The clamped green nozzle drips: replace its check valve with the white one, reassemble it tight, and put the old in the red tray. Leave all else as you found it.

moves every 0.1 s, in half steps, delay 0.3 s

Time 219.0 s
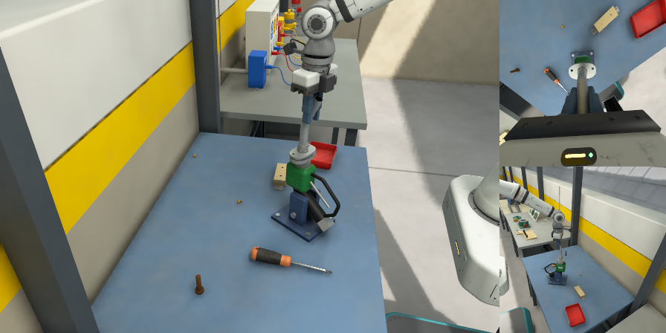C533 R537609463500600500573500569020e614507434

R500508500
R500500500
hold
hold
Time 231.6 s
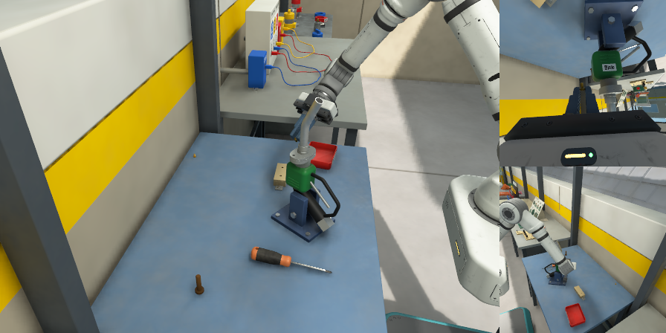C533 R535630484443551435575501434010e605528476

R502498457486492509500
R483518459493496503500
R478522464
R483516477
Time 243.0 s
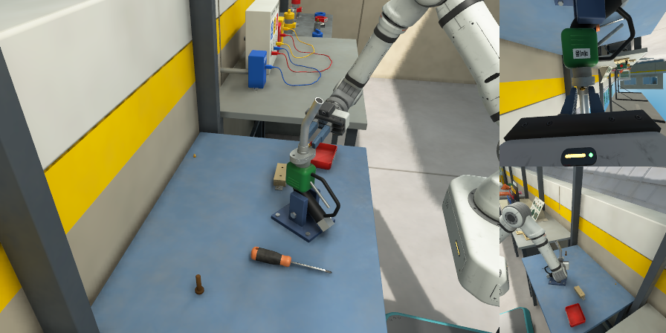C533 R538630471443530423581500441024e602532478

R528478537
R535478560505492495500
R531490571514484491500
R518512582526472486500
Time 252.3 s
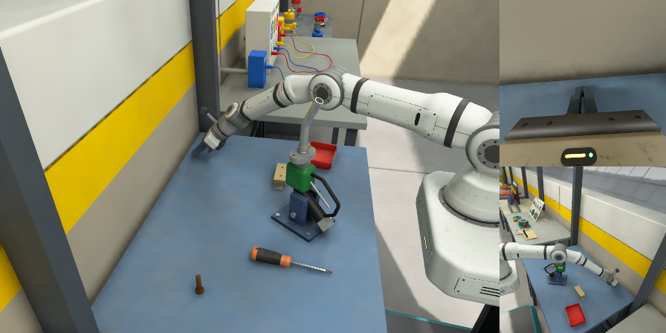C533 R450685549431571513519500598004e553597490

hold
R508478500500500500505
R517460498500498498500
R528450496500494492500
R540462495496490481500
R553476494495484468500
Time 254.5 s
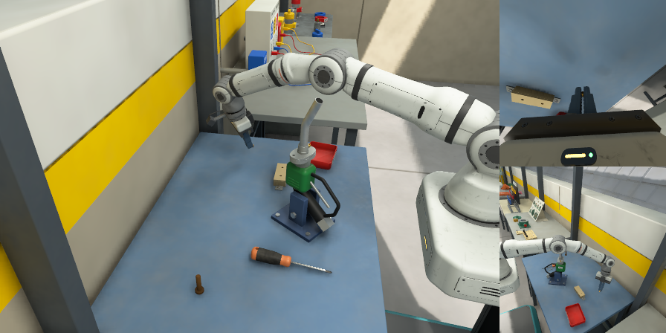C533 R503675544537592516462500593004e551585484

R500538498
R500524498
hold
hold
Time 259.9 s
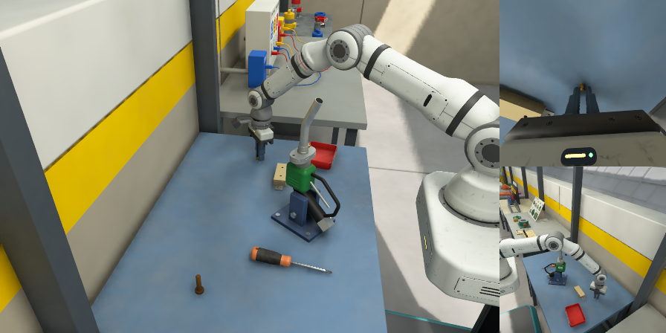C533 R510687545500600500462500593010e563572493

R500500500500500500497
R500500500500500500497
R502500500500500500497
R502498500500500500497
R500494500500500500497
R501472496500500500497
R501448488503498497497
R505428462508496485497
R510426432512492474497
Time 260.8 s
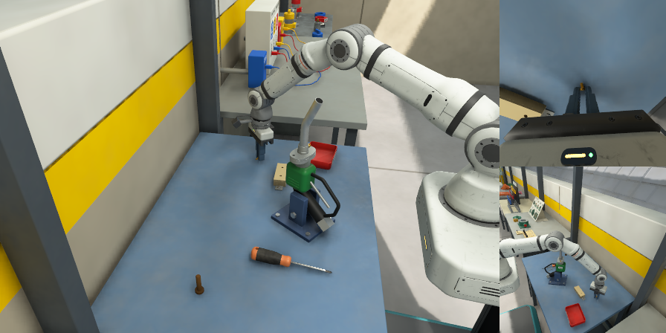C533 R510687545500600500462500593010e563570493

R514428415514490468497
R515432407516490465497
R516436405517490463497
R514436403519490463497
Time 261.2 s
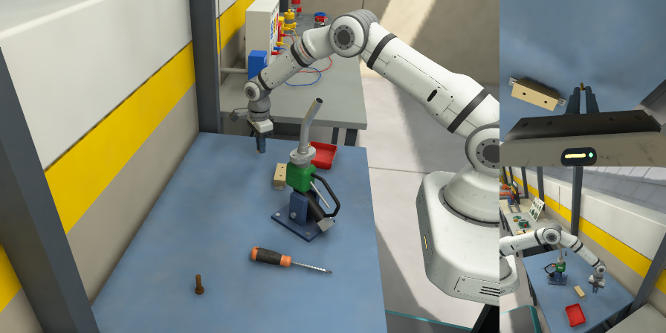C533 R511673535512599506458499591010e561557482

R514436403519490463500
R514436403521490464497
R512436402521490464500
R514436403520490466497
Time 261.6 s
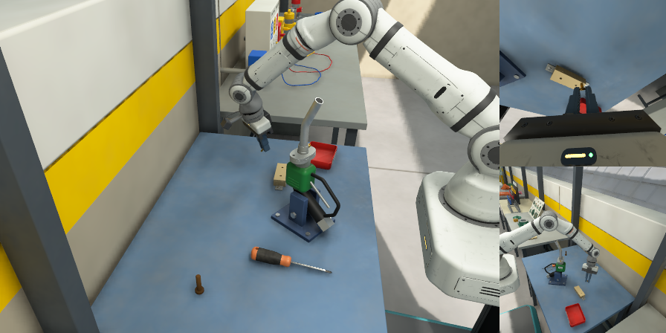C533 R514659516535591520451499587010e557547466

R514436403522490466500
R514436403522490466500
R512436402522490466497
R514436403524490467500
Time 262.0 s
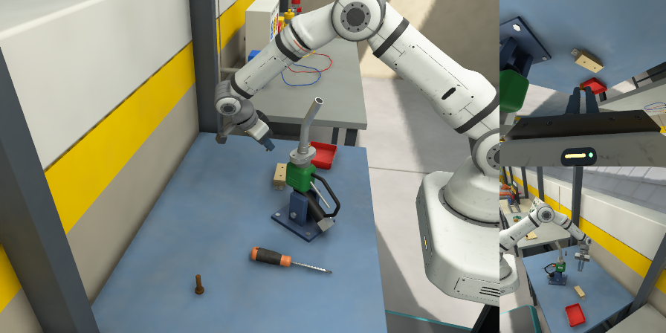C533 R517646496554576536445499583010e554542450

R514434403526490467497
R514436405524490469497
R515442411523492471497
R519454426522492474497
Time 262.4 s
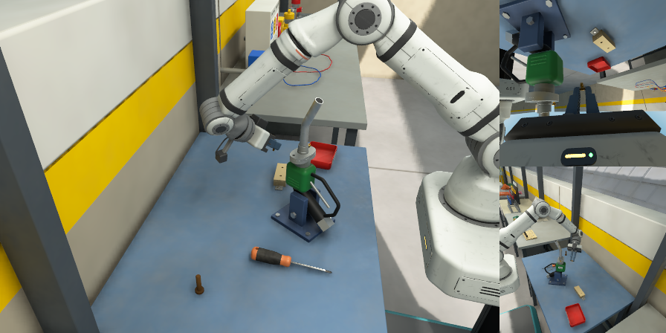C533 R520632475566554553438499578010e552540434

R529482466517494481497
R538508503507498489500
R537522525
R529520525500500500500
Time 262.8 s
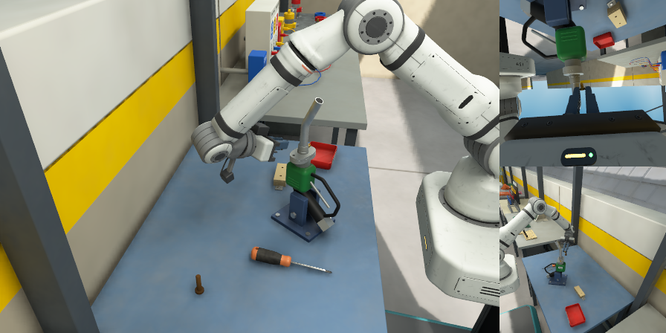C533 R523621459570531564432499574010e551541423

R515512514
R505504505
hold
R500500500500500500497
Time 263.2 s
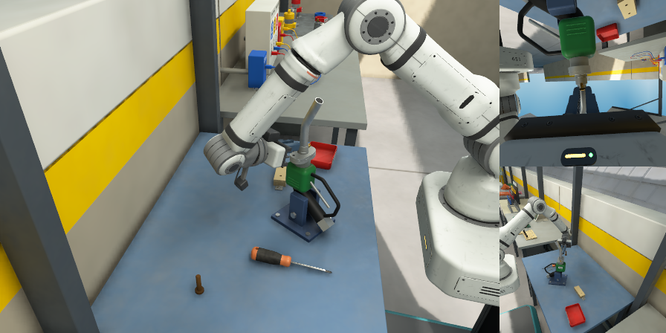C533 R530625463571528565432500573010e551540425

R500500500500500500497
R500500500500500500497
R500500500500500500497
R500500500500500500497
R500500500500500500497
R500498500500500500497
R502498500500500500497
R502500500500500500497
R500500500500500500497
R500500500500500500497
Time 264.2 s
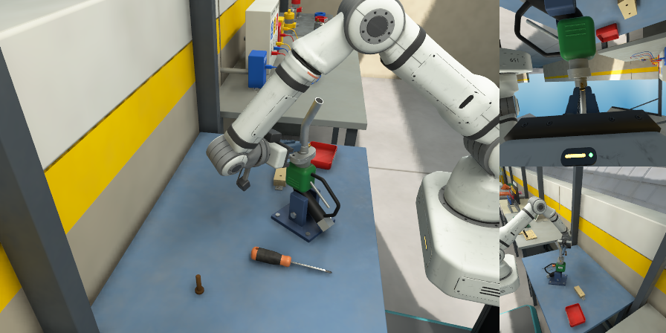C533 R530625463571528565432500573010e551540425

R500500498500500500497
R500500498500500500497
R500498500500500500497
R500498502500500500497
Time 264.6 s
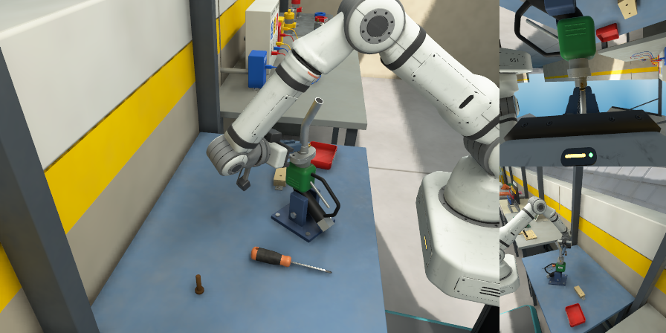C533 R530625463571528565432500573010e551540425

R500498502500500500497
R500498500500500500497
R500498500500500500497
R502500500500500500497
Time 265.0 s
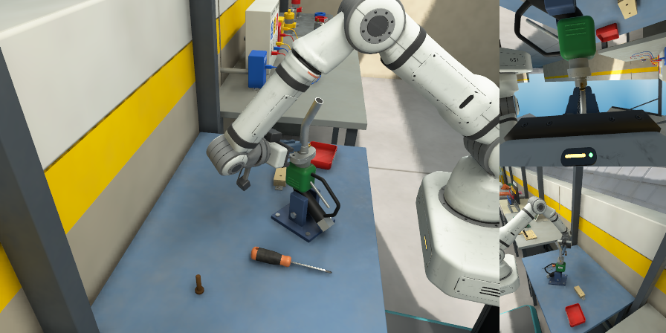C533 R530625463571528565432500573010e551540425

R502500500500500500497
R500502500501500502497
R498506500505500505497
R498508500505500505497
R498508500
R500506500500500500497
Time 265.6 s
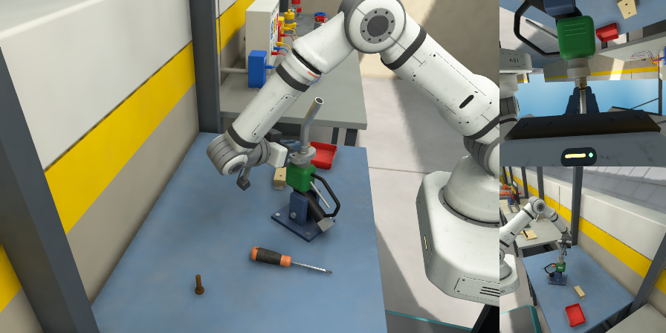C533 R530626463570528566432498573010e551540425

R500506500500500500497
R500504500500500500497
R500504500500500500497
R502504500500500500497
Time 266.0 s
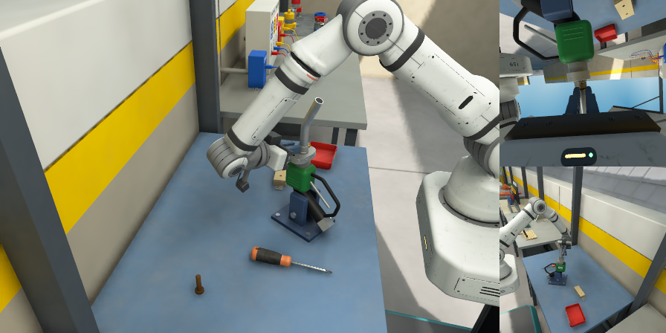C533 R530627463570528566432496573010e551541425

R502504500500500500497
R500502500500500500497
R500502500500500500497
R500502500500500500497
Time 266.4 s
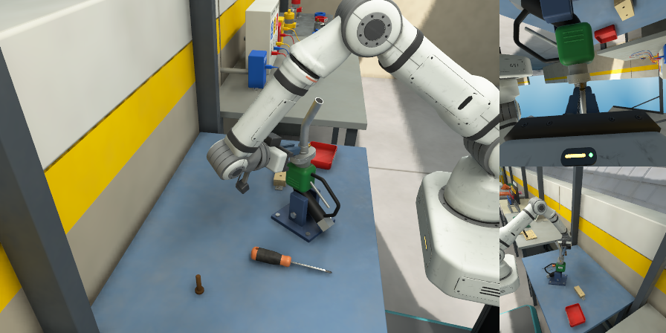C533 R530628463570528566432496573010e550542425

R500504500500500500497
R500504500500500500497
R500504500500500500497
R502502500500500500497
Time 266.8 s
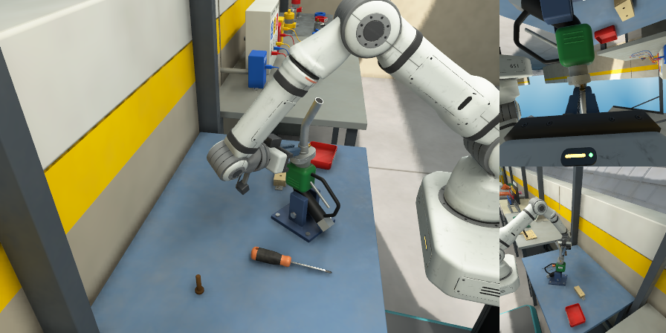C533 R530629463570528566432496573010e550542425

R500502500
R500500500
hold
hold
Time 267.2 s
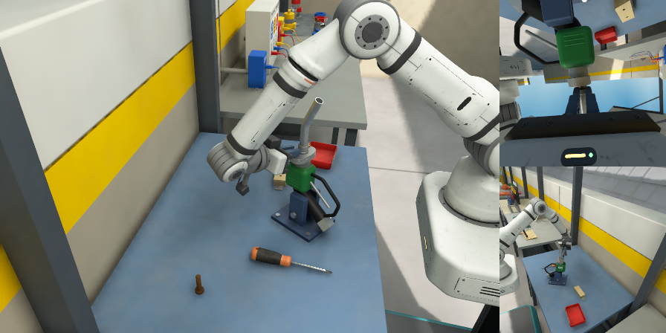C533 R530629463570528566432496573010e550543425

hold
R500500500500500500497
R500500500500500500497
R500500500500500500514
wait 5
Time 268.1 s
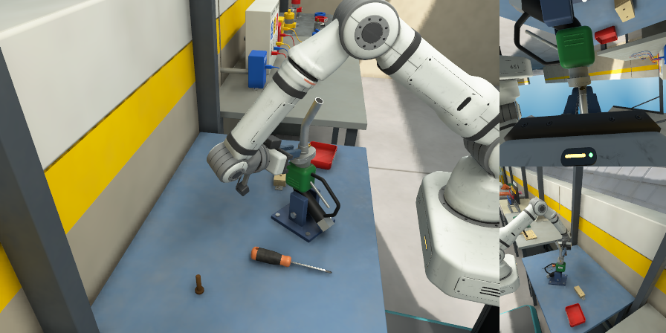C533 R530629463570528566432496573023e549543425

R485488484497500497503
R466480468493502496507
R454492450491512502500
R452514444489524512504
R452546442484540523500
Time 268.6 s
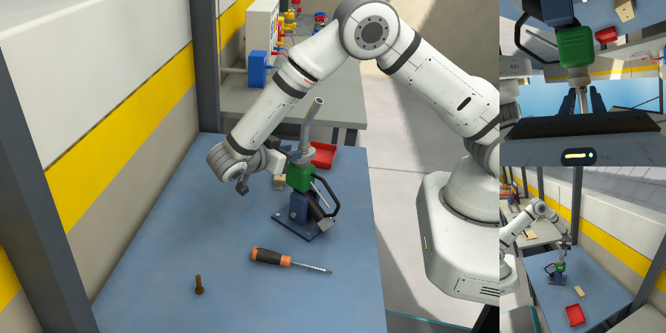C533 R528628461570528565432498574031e549543424

R454572440481552530504
R456586441481560537500
R454590440485562540504
R452588440489562540500
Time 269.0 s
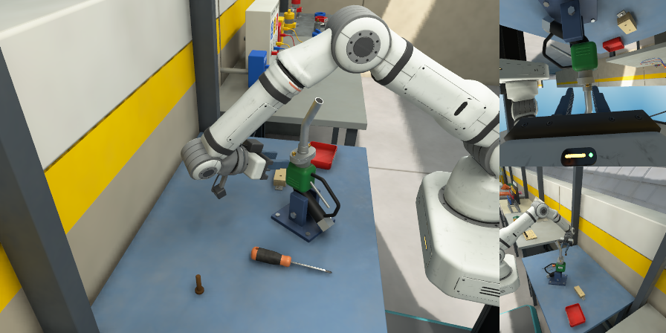C533 R517633449578541547449499586039e543552425

R450588441492560541504
R453590444499558541500
R460590450502552537500
R478584460502538527500
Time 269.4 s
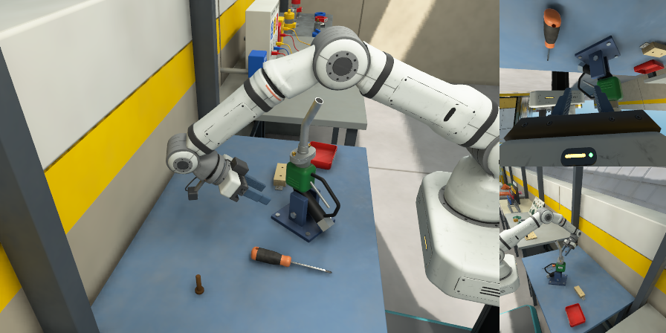C533 R508651437575565508490500599047e539560430

R496574474502524517500
R509560486502514509500
R514544493
R509524496
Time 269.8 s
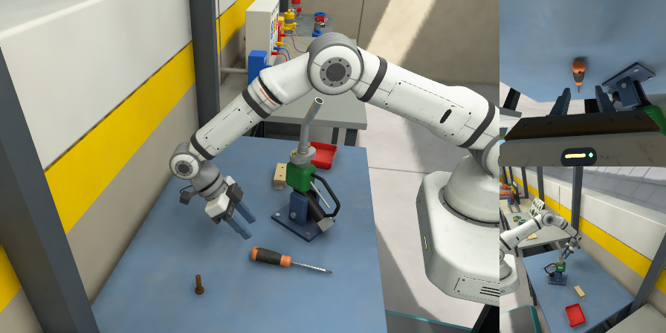C533 R501669427558580487521500598047e538563431

hold
R500500500
hold
hold
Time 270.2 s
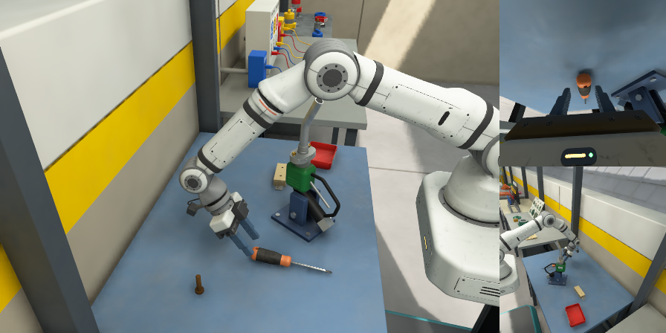C533 R503677426556582485526500597047e538564431

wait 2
R511512498
R519524498500502500497
R525532498
R525532498
R521528499
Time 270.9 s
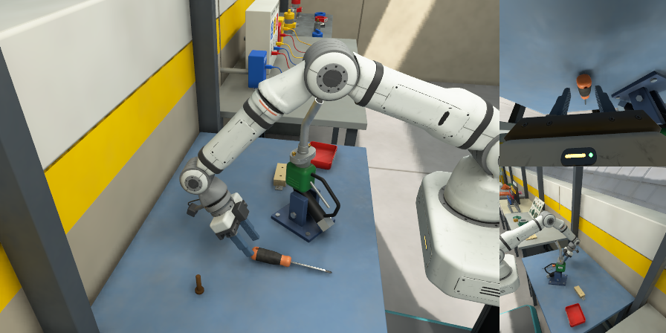C533 R505678426556582485526500597047e537565431

R517520498
R508510500
hold
R500500500
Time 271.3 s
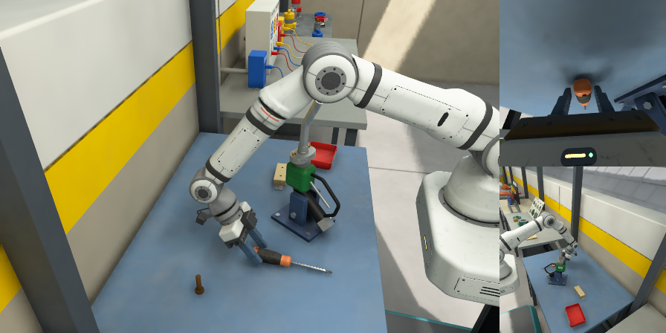C533 R509685425556582485527500596044e537566431

R500500500500502502460
R500500500500502502460
R500500500500500500460
R500500500500498500466
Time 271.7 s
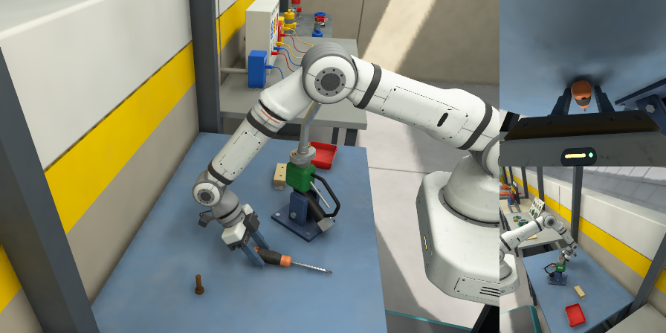C533 R510685425555582485527500596042e537566431

R500500500500500500500
hold
hold
hold
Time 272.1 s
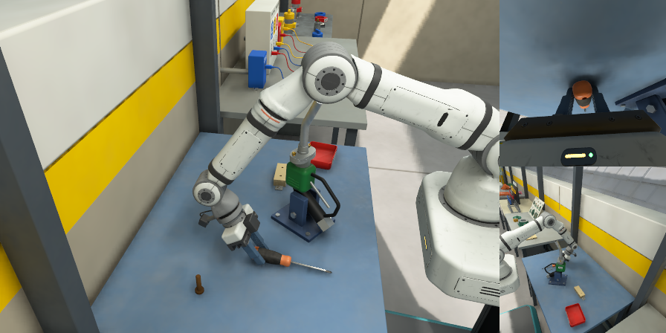C533 R510685425555582485527500596033e537566431

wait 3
R500502500
hold
hold
R498476500501502504500
R496450499504508511500
R490434500508518527500
R485438501514526538500
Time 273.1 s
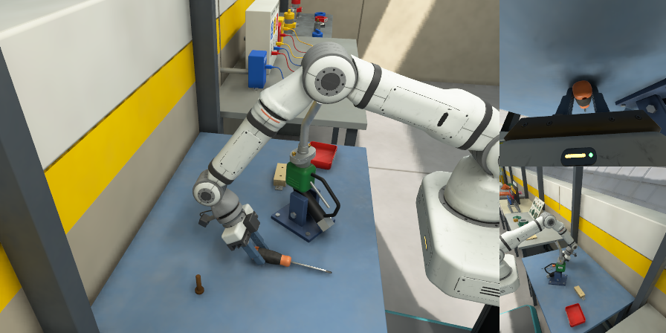C533 R510684425554582484528500596033e538564431

R481440502519530543500
R481442502521532544500
R481442502525530543500
R481440502527530541500
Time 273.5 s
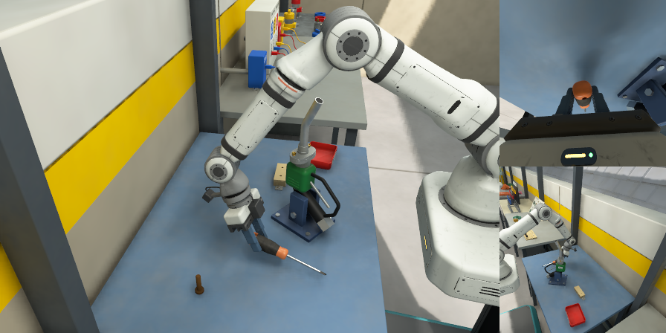C533 R507672425530594486543500590033e548545431

R481440502530532540500
R481442504530532538500
R483442504533532534500
R483442502534532532500
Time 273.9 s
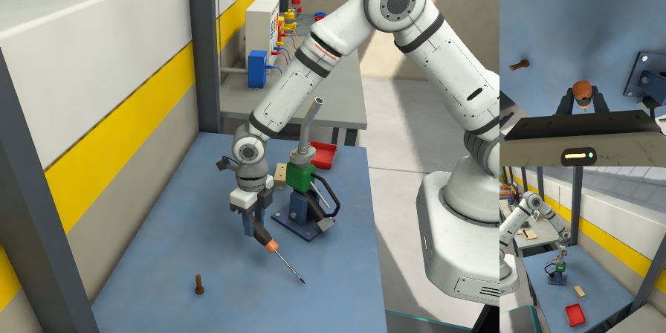C533 R503660426498600502562500578033e562528425

R483442502535532533500
R481444504540532532500
R476450507542532530500
R470458505543532528500
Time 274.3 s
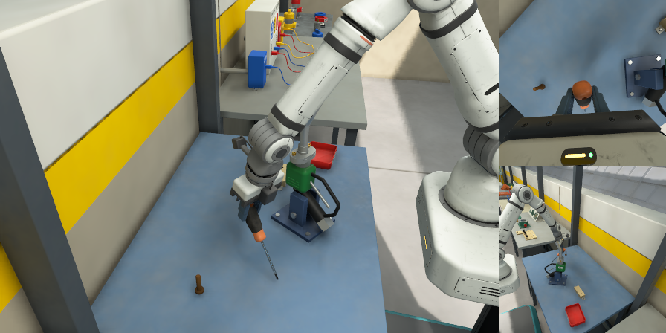C533 R499648426478594528578500562033e571521418

R462476505544532525500
R456492504546532521500
R454508504543530518500
R460514503538526515500
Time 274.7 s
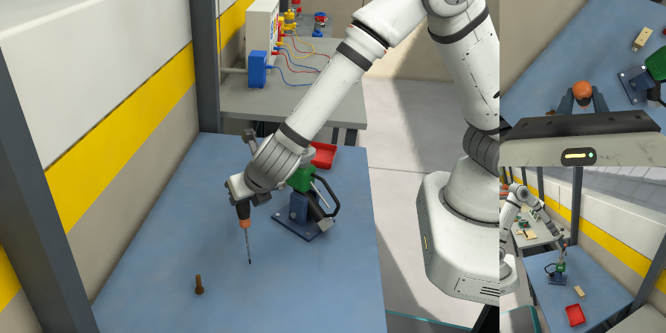C533 R493640428471575560590500543033e568525409

R472520504526516510500
R485526503514508503500
R496520501506504501500
hold
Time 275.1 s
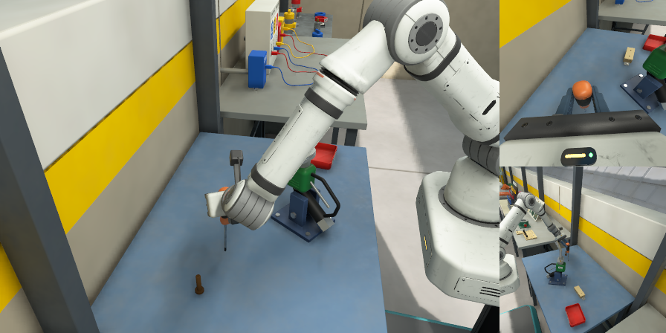C533 R485642428478553582596500526033e555540400

hold
hold
hold
hold
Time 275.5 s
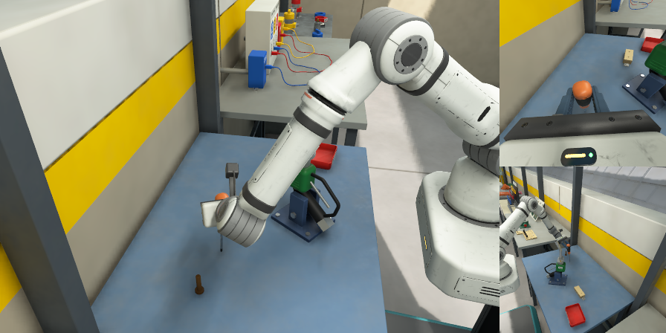C533 R484645429479551584597500525033e553544399

R500502500500500500504
R500506500
R500508500
R500510500
R500508502496500499500
R500508502488500497500
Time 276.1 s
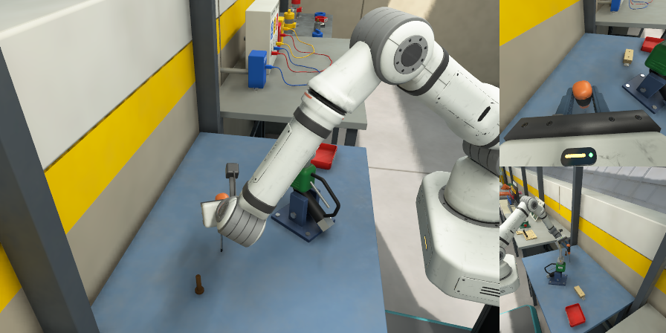C533 R484645428479550584597500525033e553544399

R501508504477500495500
R501510502467498490500
R501510502463500489500
R502512500461500489500
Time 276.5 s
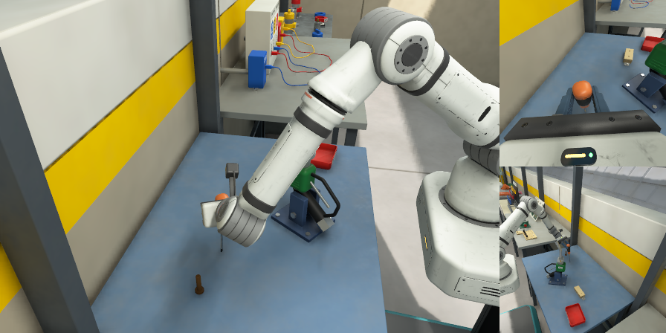C533 R484645428479554582597500525033e554542401

R502514500462500487500
R502514500460500487504
R502514499460500487500
R502514499460500487500
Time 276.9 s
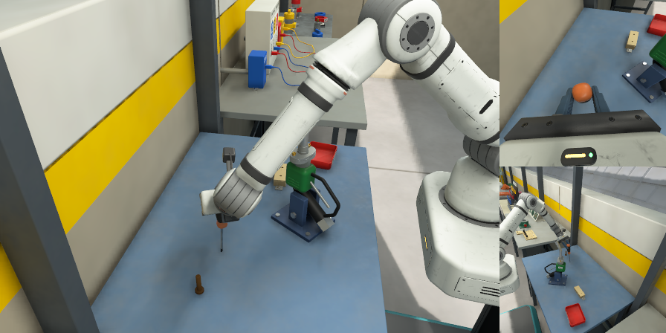C533 R484646428482573566597501525034e557536407

R502514499460498487500
R502514500460498487500
R504514499461500489500
R504514499461500489500
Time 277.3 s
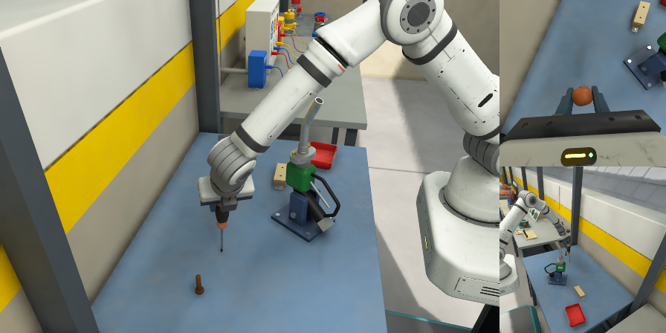C533 R484647428488589543597501525034e559532415

R502514499468500488500
R502514499481500492500
R502514499493500496500
hold
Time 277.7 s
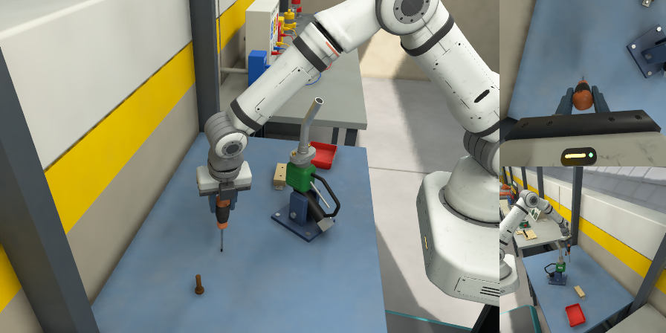C533 R485648427494598519597501525034e559531422

hold
hold
R502512500
R502506500500500498490
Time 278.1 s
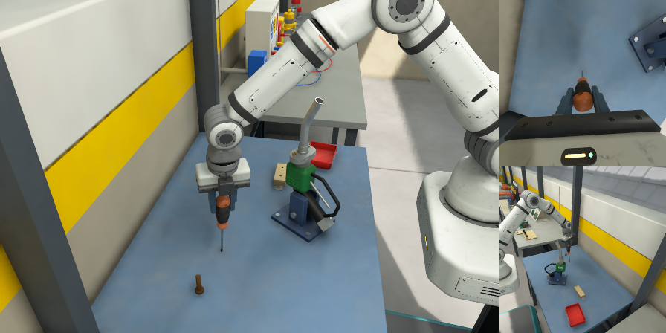C533 R485648427495599513597501525033e559531423

R502492500501500496500
R502478500497500495500
R500466498489500495500
R503466497482500496500
R501476496481500495500
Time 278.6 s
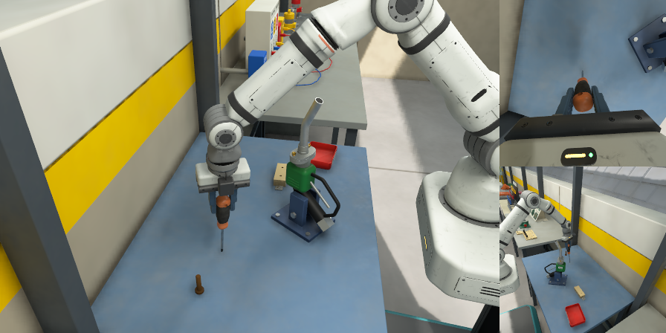C533 R485647427497599514597499525033e560531423

R501486496484500496500
hold
hold
R500498500
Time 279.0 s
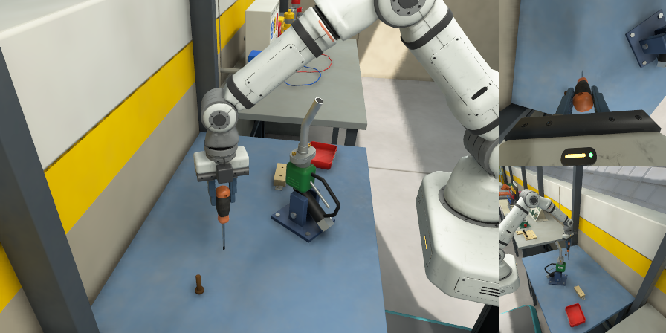C533 R485641426500600502597499525033e561529426

hold
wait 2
R503474503500494500500
R509446506500482500500
R519430515500450502500
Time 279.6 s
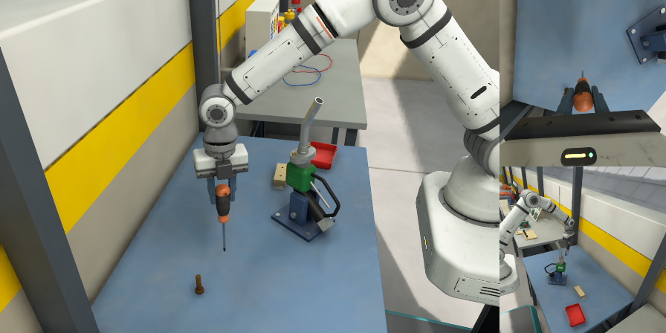C533 R485641426500600500597499525033e561529426

R531434526500416500500
R536440531500396500500
R536442531500390498500
R538444531500390498500
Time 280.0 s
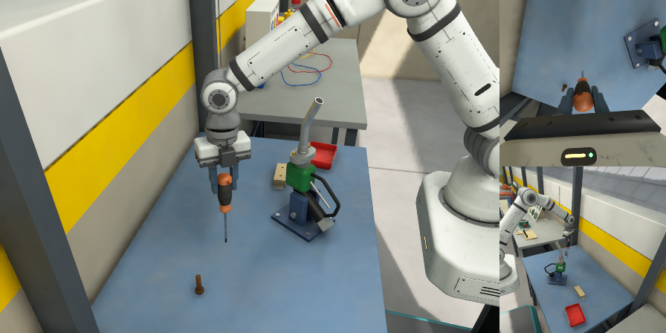C533 R488630428500600500588500548033e569523427

R538446531500390498500
R538446531500390500500
R536446531500390500500
R536446531502388500500
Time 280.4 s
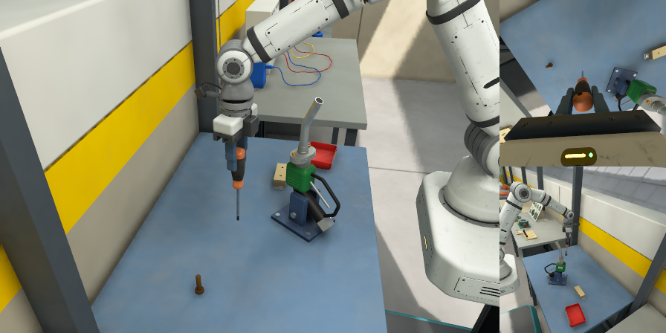C533 R495618435500600500529500596033e579516430

R538446531502388500500
R540444532500390500500
R540444532500390498500
R538446531500390498500
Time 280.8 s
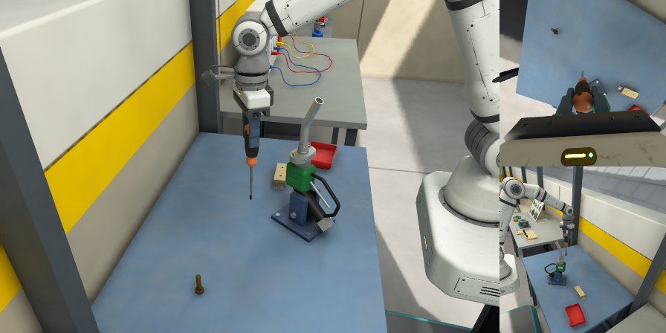C533 R503607441500600500451500587033e589511431

R538446531500388500500
R540446532500388500500
R540446532502390500500
R538446531502390500500
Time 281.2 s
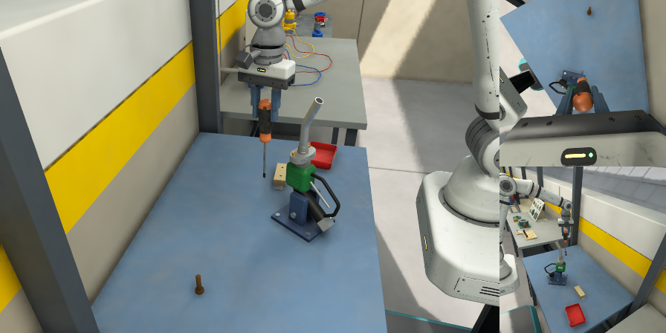C533 R511596448501600500404501527033e598507432

R539450534500394500500
R546466533500414500500
R548486532500438500500
R544502525500464498500
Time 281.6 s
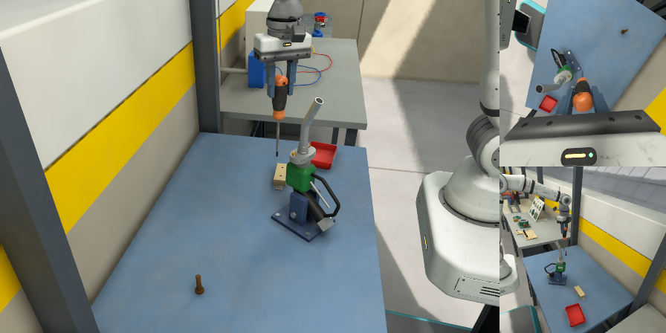C533 R519585454500600500413500451033e608504432

R537512519500484498500
R520510511
R507504504
hold
